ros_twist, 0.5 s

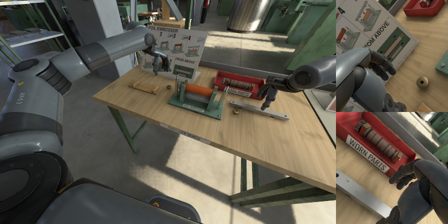R 631 -298 70, 0 -1 -100, 99 -13 0, 73, tips 17 2 123, 28 91 125, 6 91 125, -17 92 121. L 701 224 112, 0 0 -100, -85 53 0, 56, tips 16 -10 123, 27 -83 125, 6 -83 124, -16 -83 121. Base. Camera 127 22 423, 65 19 -73, 27 -96 0

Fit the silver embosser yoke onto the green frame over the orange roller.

right_twist: {linear: {x: 0.004, y: -0.001, z: -0.004}, angular: {x: 0.00, y: 0.00, z: 0.00}}
right_gripper: {position: 0.073}
right_thumb: {thumb_x: 0.000, thumb_y: 0.000, thumb_z: 0.000}
right_index: {index_x: 0.000, index_y: 0.000, index_z: 0.000}
right_middle: {middle_x: 0.000, middle_y: 0.000, middle_z: 0.000}
right_ring: {ring_x: 0.000, ring_y: 0.000, ring_z: 0.000}
left_twist: {linear: {x: 0.004, y: -0.002, z: -0.003}, angular: {x: 0.00, y: 0.00, z: 0.00}}
left_gripper: {position: 0.056}
left_thumb: {thumb_x: 0.000, thumb_y: 0.000, thumb_z: 0.000}
left_index: {index_x: 0.000, index_y: 0.000, index_z: 0.000}
left_middle: {middle_x: 0.000, middle_y: 0.000, middle_z: 0.000}
left_ring: {ring_x: 0.000, ring_y: 0.000, ring_z: 0.000}
cmd_vel: {linear: {x: 0.000, y: 0.000}, angular: {z: 0.000}}
